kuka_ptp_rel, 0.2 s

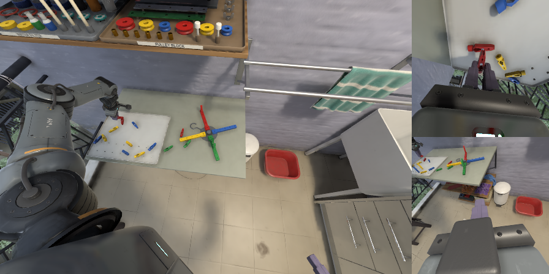R joints -15 113 -56 127 35 28 57, 309 -326 229, 49 76 -43, 84 -55 0, 0. L joints 68 78 -114 50 -55 2 -161, 241 832 68, -20 33 -92, -79 -61 -4, 15. Torso joints 514. Base. Camera 209 40 807, 35 29 -89, 63 -77 0

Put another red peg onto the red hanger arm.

R: PTP_REL {A1 -0.01, A2 -0.05, A3 0.05, A4 0.04, A5 -0.05, A6 -0.05, A7 -0.03}
L: PTP_REL {A1 4.01, A2 5.10, A3 4.75, A4 10.30, A5 -0.77, A6 -0.27, A7 3.40}
L: GRIP(0.4)
